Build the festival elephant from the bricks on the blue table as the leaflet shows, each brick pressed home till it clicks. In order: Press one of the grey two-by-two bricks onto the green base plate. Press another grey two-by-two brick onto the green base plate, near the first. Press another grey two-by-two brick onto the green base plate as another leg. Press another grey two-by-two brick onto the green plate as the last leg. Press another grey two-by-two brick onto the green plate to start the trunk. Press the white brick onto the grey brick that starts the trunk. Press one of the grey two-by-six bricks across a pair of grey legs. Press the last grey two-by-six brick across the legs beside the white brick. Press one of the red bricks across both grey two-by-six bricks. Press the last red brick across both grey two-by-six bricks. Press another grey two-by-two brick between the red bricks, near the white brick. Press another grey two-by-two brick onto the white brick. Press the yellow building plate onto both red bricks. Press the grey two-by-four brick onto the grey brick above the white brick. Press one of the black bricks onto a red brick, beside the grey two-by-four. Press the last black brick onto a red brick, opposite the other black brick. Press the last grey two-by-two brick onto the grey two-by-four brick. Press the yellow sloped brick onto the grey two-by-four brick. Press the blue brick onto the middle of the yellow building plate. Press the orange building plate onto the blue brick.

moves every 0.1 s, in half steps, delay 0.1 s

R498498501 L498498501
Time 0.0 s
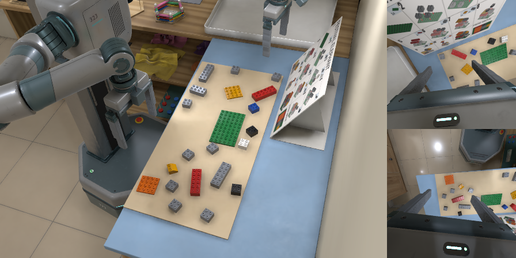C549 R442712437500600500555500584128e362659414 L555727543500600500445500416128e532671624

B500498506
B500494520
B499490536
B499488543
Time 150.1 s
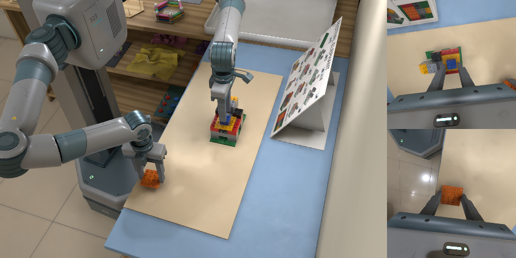C549 R443774439500600500596500473063e369686404 L506754487500600500466500406038e514680573

R596444576 L444464611
R598450575 L439474615e527474585
R598454575499502498500 L436480617
R599458577499504498500 L436486617
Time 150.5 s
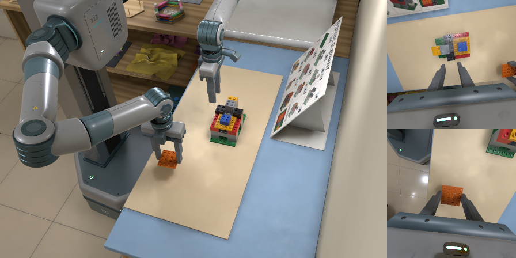C549 R460764451499600500596501471063e389680407 L497747504501600499466499406038e519675587

R599462579 L437490619
R602464580501504497500 L439494618
R602466580 L437498619
R602470580500504500500e612484564 L438504616
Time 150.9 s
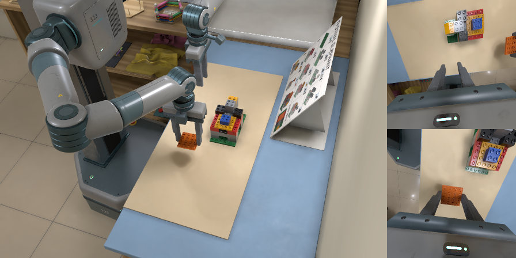C549 R477758464500600500595500469063e410676414 L486745524501600499466499406038e522671601

R602474580e611484571 L440508611
R604482579499504498500e607490576 L450516590
R598490575e598502575 L464522568
R580506562e576512561 L479520539
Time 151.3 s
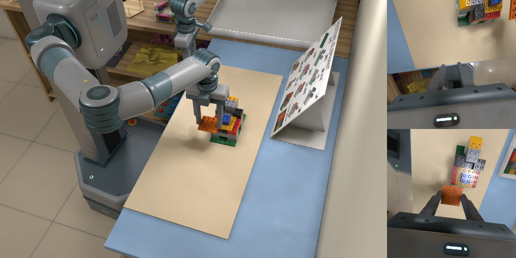C549 R495753477499600500595501467063e429673426 L477746542501600499466499406038e524671612

R556520544e555518547
R529526524
R511522510 L496498500
hold
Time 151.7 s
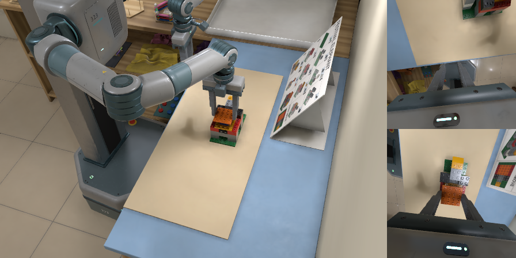C549 R507756486500600500594500467063e440676435 L474749547500600500466500406038e524673615

R498504501
R498500501500502500500
hold
hold
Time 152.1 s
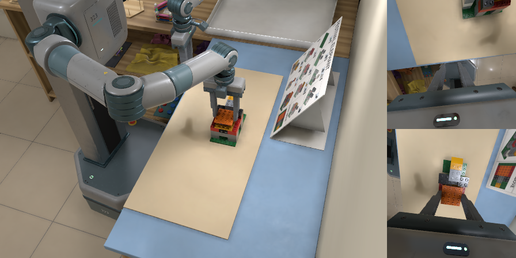C549 R507757486500600500594500467063e440676435 L474749547500600500466500406038e524673614

hold
hold
L497500499
hold
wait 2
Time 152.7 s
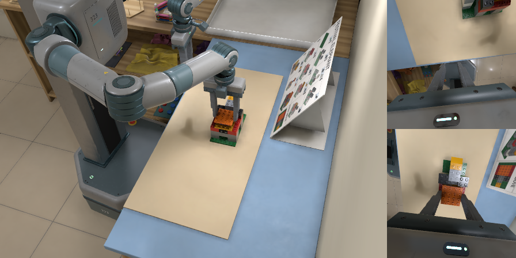C549 R507757486500600500594500466063e440676435 L474749547500600500466500406038e524673614

R498510501
R499518503
R499520503
hold
R499506503
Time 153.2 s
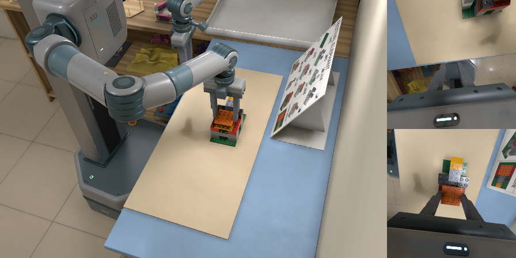C549 R507758486500600500594500466063e440677436 L474749547500600500466500406038e524673614

R499500503
R499498503
hold
hold
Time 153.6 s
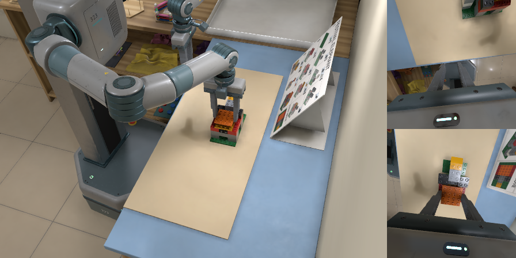C549 R507758486500600500594500466063e440677436 L474749546500600500466500406038e524673614

R499498503500498500510
R498498501500498500507
R498498501
hold
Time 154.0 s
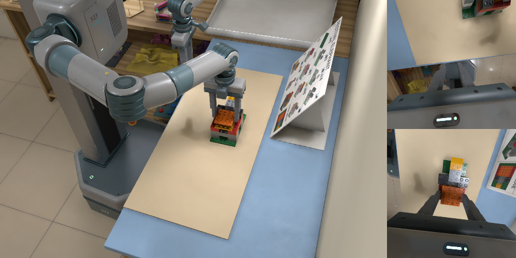C549 R507758487500600500594500467070e440677436 L474749547500600500466500406038e524673614

R498492501
R498464501
R496432500
R486408493
R469406486500500500540
